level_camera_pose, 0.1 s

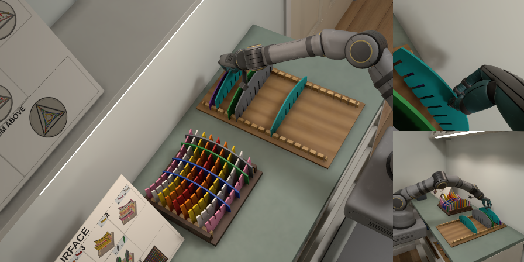R -71 1340 1117, 8 95 32, -85 -10 52, 0, tips 13 32 104, 17 44 106, 3 45 105. Base. Camera 1453, -11 83 55, 99 14 0
R482835529508595532415490552000t500500500i500500500m500500500 B500500500

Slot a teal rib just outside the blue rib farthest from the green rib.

R482821529510594532415491552000t501511496i500493497m500498499
